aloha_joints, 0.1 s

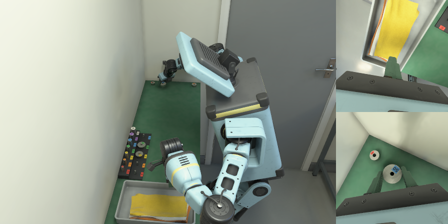R joints 89 88 -91 89 -121 51 -112, 441 -686 30, 33 -38 -86, -77 -64 -1, 49. L joints 105 78 -80 142 -87 94 -106, 304 309 152, 0 0 -100, 17 -99 0, 0. Torso joints 456. Base. Camera 244 1122 1148, 7 -79 -60, -100 -9 0
[1.833, 1.367, -1.399, 2.484, -1.520, 1.633, -1.858, 0.00, 1.560, 1.529, -1.594, 1.553, -2.106, 0.898, -1.960, 0.45, 0.456, 0.000, 0.000, 0.000]

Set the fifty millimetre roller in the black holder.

[1.832, 1.367, -1.400, 2.484, -1.520, 1.632, -1.859, 0.00, 1.579, 1.551, -1.567, 1.608, -2.108, 0.952, -1.958, 0.36, 0.456, 0.000, 0.000, 0.000]
